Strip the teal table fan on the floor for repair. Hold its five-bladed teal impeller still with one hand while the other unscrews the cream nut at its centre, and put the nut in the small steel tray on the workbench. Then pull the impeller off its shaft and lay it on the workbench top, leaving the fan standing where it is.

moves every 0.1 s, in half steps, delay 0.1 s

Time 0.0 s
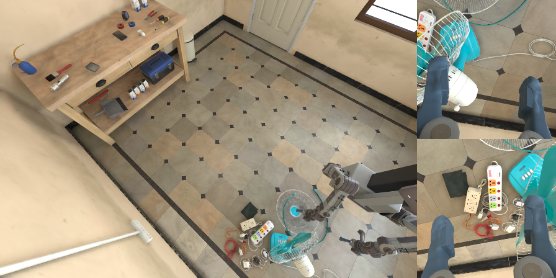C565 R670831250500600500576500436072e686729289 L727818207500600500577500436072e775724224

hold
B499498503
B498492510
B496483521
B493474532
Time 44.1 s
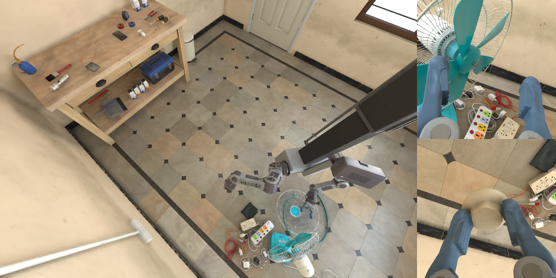C565 R532821295500600500600500497030e588752290 L694861249446485417417491556072e767837312

R500456500e500456500 L500456500e500456500
R500450500e500450500 L500448500e500450500
R500444500e501446502 L500442500e502446499
R500438500e503442505 L500438500e505442497
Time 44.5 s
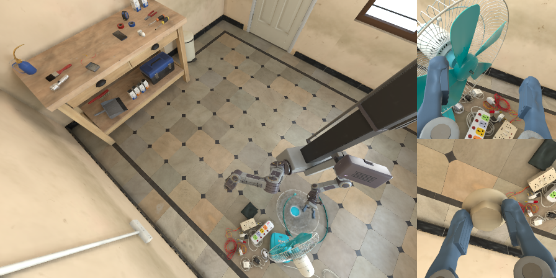C565 R532815295500600500600500497030e588744290 L694855249446485417417491556072e767830312

R500440500e503444505 L502440499e504444498
R500446500e501448502 L502446499e502448499
R500450500e500452500 L500452500e500452500
R499452498e500452500 L500452500e500452500
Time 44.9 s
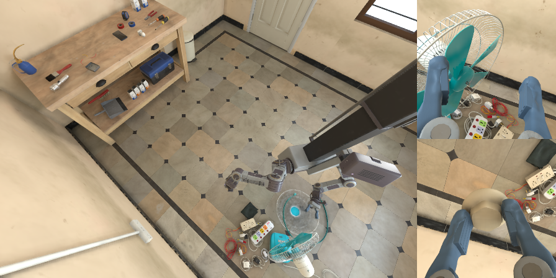C565 R532803295500600500600500497030e588734291 L694843249446485417417491556072e768820312

R499450498e500452500 L500450500e500452500
R500452500e500452500 L500452500e500452500
R500454500e499452498 L500454500e498454501
R500452500e500450500 L500452500e498452501
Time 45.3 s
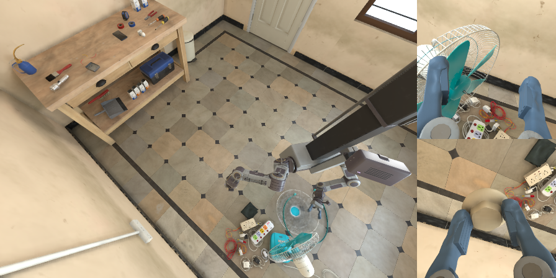C565 R532795295500600500600500497030e588726291 L694835249446485417417491556072e768811312

R500448500e500448500 L500448500e500450500
R500448500e500450500 L500448500e500450500
R500452500e500452500 L500452500e500450500
R500454500e499452498 L500454500e497452499
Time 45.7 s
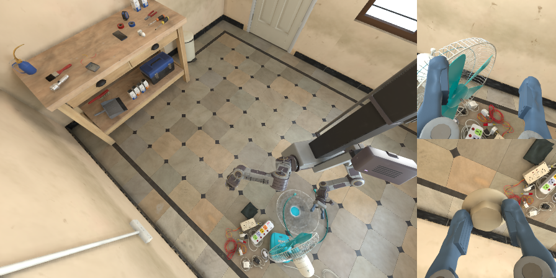C565 R532785295500600500600500497030e588717291 L694825249446485417417491556072e768802312

R500450500e500450500 L500450500e499450498
R500448500e500450500 L500448500e500450500
R500450500e500450500 L500450500e500450500
R500452500e500450500 L500452500e498452501
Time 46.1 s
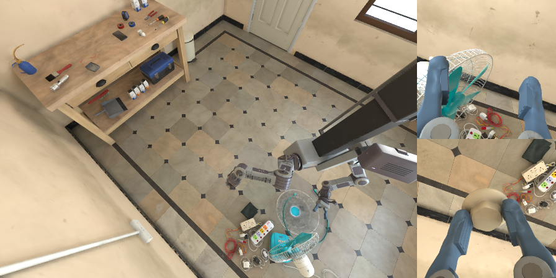C565 R532777295500600500600500497030e588708291 L694816249446485417417491556072e768793312

R500452500e500450500 L500452500e498452501
R500448500e500450500 L500448500e500450500
R500448500e500450500 L500448500e500450500
R500450500e500450500 L500450500e500450500
